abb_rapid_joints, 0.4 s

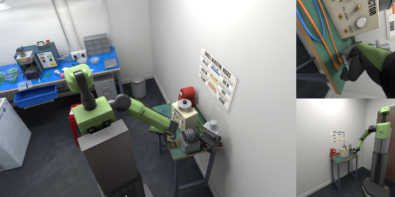R joints -47 42 101 -92 100, 21 -497 852, -55 -7 -83, 2 -100 7, 14, tips 17 26 107, 17 68 108, 6 43 74, -10 40 66. Torso joints 859. Base. Camera -751 49 2131, 69 -33 -65, -49 -87 -7
MoveAbsJ [-47.0,41.9,101.5,-92.3,100.0], vmax, fine, tool0;
g_MoveTo 14.5;
Set_thumb [16.8,26.1,106.5];
Set_index [17.4,67.8,107.7];
Set_middle [6.2,43.3,74.2];
Set_ring [-9.6,40.3,66.1];
Set_torso [859.4];
Set_base [0.0,0.0,0.0];

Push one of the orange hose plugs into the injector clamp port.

MoveAbsJ [-47.1,41.5,99.9,-91.4,100.7], vmax, fine, tool0;
g_MoveTo 14.1;
Set_thumb [16.8,26.0,106.6];
Set_index [17.2,67.2,107.7];
Set_ring [-9.6,40.2,66.1];
